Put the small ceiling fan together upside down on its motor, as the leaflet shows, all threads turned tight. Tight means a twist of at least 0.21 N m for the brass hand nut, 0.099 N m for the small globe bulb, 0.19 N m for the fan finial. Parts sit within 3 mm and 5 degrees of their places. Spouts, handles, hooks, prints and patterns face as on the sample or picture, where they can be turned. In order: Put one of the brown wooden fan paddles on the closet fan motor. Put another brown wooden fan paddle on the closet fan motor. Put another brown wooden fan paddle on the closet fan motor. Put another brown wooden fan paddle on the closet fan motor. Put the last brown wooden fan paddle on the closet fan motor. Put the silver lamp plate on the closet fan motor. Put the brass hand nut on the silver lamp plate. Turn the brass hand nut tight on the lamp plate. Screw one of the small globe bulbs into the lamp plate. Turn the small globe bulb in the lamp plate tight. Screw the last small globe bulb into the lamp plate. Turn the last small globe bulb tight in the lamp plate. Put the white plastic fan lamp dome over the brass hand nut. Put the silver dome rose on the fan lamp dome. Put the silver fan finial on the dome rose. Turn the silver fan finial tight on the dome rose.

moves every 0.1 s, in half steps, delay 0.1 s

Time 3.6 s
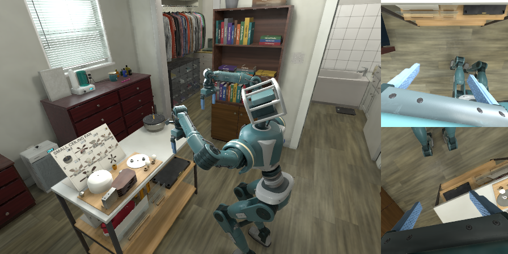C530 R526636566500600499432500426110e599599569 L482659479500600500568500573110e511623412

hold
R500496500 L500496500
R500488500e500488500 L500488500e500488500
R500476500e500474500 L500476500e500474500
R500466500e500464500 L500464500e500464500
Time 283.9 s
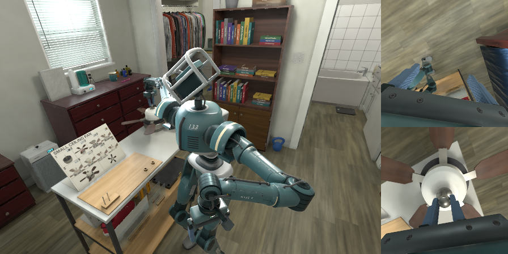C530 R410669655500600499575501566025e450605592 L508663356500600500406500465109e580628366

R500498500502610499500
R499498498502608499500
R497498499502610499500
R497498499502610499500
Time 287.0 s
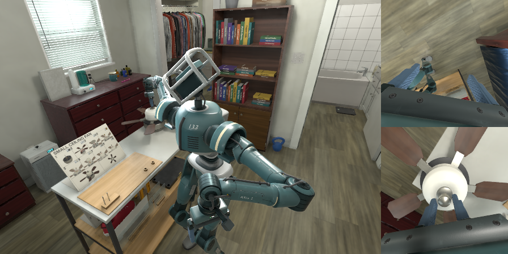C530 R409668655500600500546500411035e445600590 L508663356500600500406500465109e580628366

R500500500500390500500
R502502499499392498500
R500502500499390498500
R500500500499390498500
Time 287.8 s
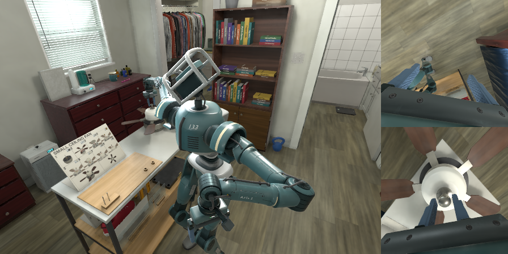C530 R409668655500600500584500554035e449603592 L508663356500600500406500465109e580628366

R501500502500392500500
R500502500499390498500
R499502498499390498500
R500500500499392498500
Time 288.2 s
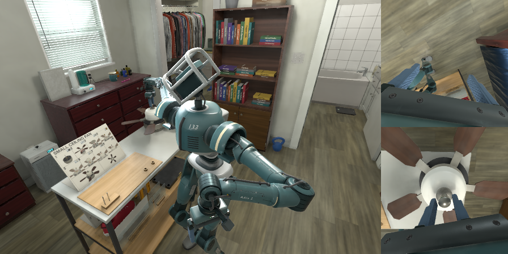C530 R410668655500600500516500599035e451604592 L508663356500600500406500465109e580628366

R500500500497390499500
R500500500497390499500
R500500500500390500500
R500500500500390500500
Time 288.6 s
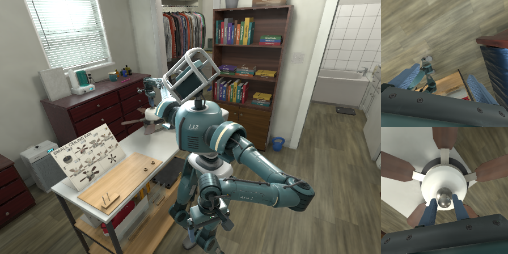C530 R409668655500600500437500578035e451606593 L508663356500600500406500465109e580628366

R500500500499392498500
R500500500499392498500
R500500500499398498500
R500500500499438498500
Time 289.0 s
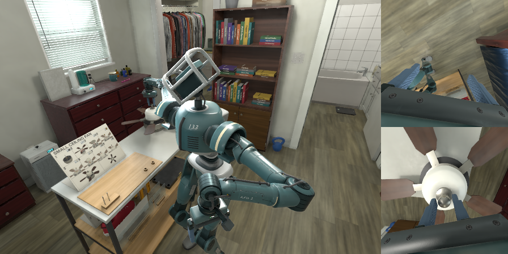C530 R409668655500600500400500507035e453607593 L508663356500600500406500465109e580628366

R500500500500478500500
hold
hold
R500500500500548500465
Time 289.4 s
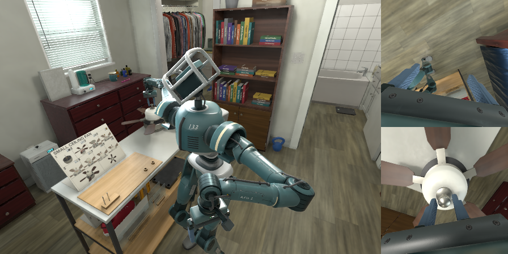C530 R409668655500600500401500488035e453608593 L508663356500600500406500465109e580628366

R500500500500594500500
R500500500501610502500
R500500500501610502500
R500500500501610502500
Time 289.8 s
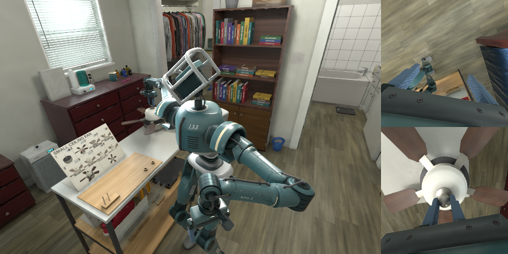C530 R410668655500600500414500552025e452607593 L508663356500600500406500465109e580628366

R500500500503608501500
R500500500503608501500e503498501
R500500500503610501500
R500500500503610501500
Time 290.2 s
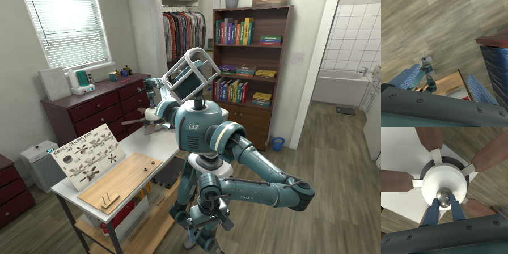C530 R410668655501600499480501598025e451606593 L508663356500600500406500465109e580628366

R500500500503610501500
R500500500504610500500
R500500500504610500500
R500500500504610500500
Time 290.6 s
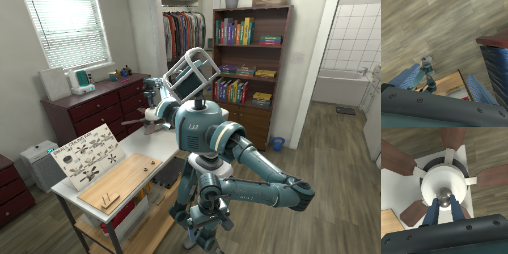C530 R410668655500600499560501580025e450605592 L508663356500600500406500465109e580628366

R500500500502608499500
R500500500502608499500
R498500501502610499500
R497500499502610499500
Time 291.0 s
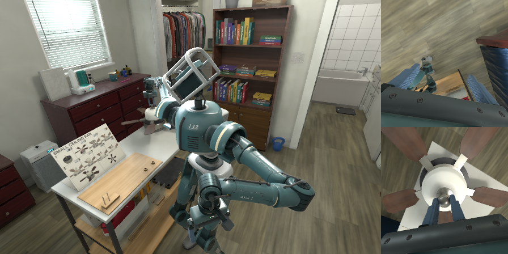C530 R410669655500600500600501510025e449603592 L508663356500600500406500465109e580628366

R497500499502610499500
R497500499502608499500
R497500499503610501500
R497500499501610502500
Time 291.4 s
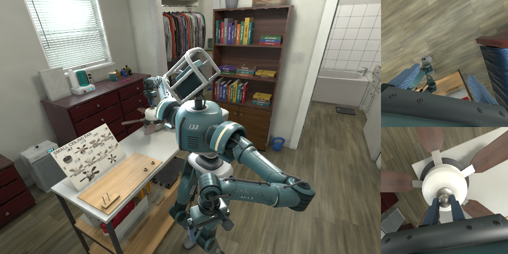C530 R410669655500600500574500433025e447601591 L508663356500600500406500465109e580628366

R497500499501610502500
R497500499501608502500
R497500499503610501500
R497500499504610503500
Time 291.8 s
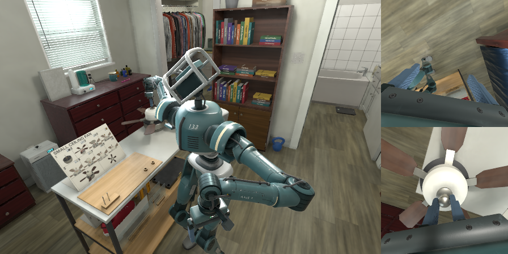C530 R410669655501600499499499400025e444600590 L508663356500600500406500465109e580628366

R497500499504602503500
R497500499503562501500
R497500499502520499500
hold
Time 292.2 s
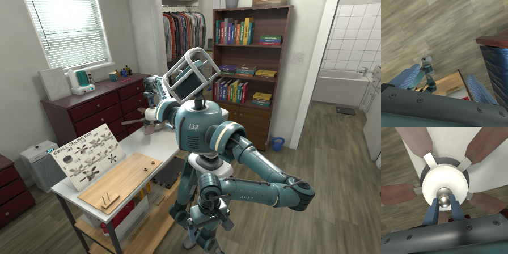C530 R410669655500600499444500417025e443599589 L508663356500600500406500465109e580628366

hold
R500500500500500500500
hold
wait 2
R497500499502452499510
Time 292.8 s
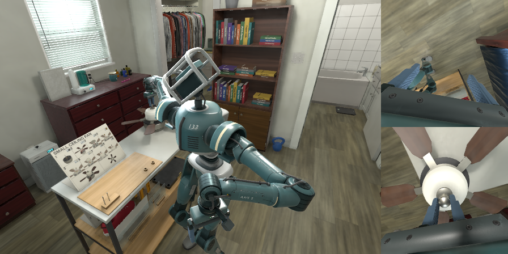C530 R410669655500600499443499418025e442599589 L508663356500600500406500465109e580628366

R497500499502406499500
R500500500499390498500
R500500500499392498500
R500500500499392498500
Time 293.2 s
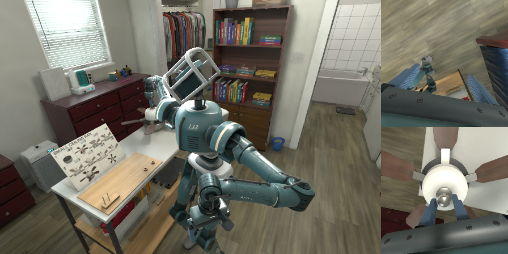C530 R410669655500600500506500400035e444599589 L508663356500600500406500465109e580628366

R501500502499390498500
R501500502500390500500
R500500500500392500500
R500500500499392498500
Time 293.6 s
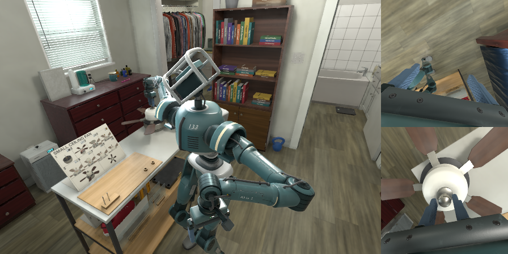C530 R410669655500600500578500437035e446600590 L508663356500600500406500465109e580628366

R500500500499390498500
R500500500499390498500
R500500500499390498500
R500500500497390499500
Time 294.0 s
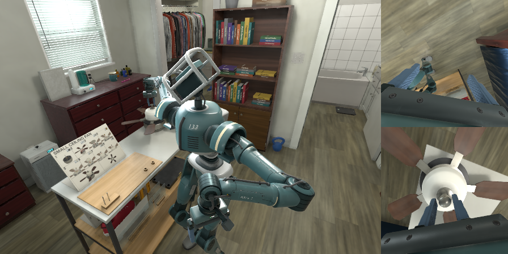C530 R409669655500600500599500516035e448602591 L508663356500600500406500465109e580628366

R500500500497392499500
R500502500500390500500
R500500500500390500500
R500500500499390498500
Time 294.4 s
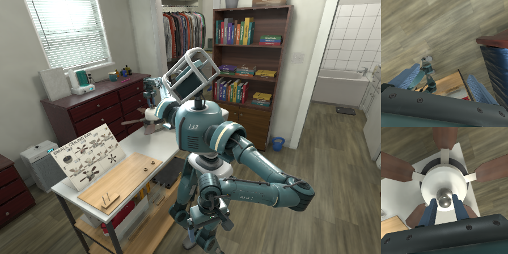C530 R410669655500600500555500584035e450604592 L508663356500600500406500465109e580628366

R500500500499392498500
R500500500497390499500
R500500500497390499500
R500502500500390500500
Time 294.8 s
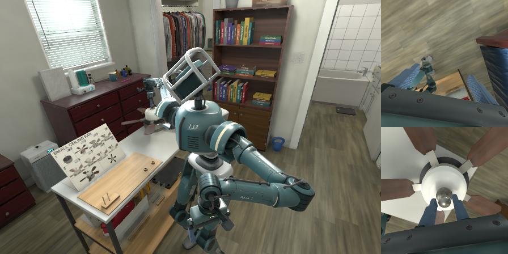C530 R409669655500600500474500597035e451605593 L508663356500600500406500465109e580628366

R500500500500392500500
R502500499499392498500
R500500500499390498500
R500500500497390499500
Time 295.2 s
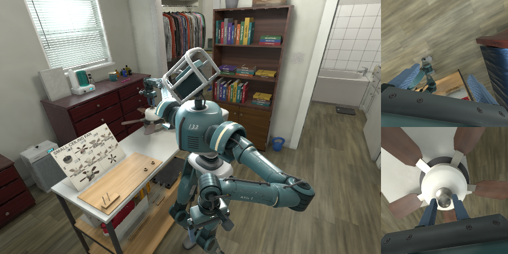C530 R409669655500600500411500546035e452607593 L508663356500600500406500465109e580628366

R500500500497398499500
R500500500500436500500
R500500500500478500500
hold
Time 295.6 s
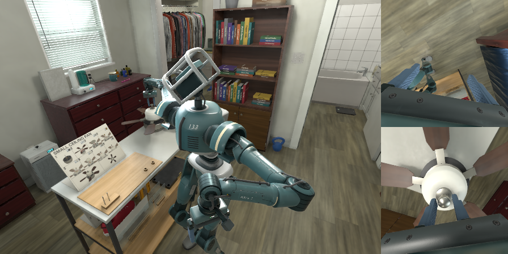C530 R409669655500600500401500488035e453608593 L508663356500600500406500465109e580628366

hold
R500500500500548500465
R500500500502594499500
R500500500503610501500
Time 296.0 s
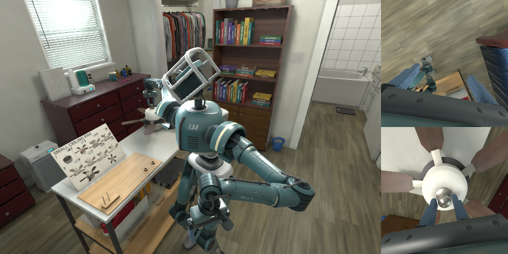C530 R409669655500600500401500512030e452608593 L508663356500600500406500465109e580628366

R500500500501608502500
R500500500501610502500
R500500500501610502500e502500499
R500500500501608502500
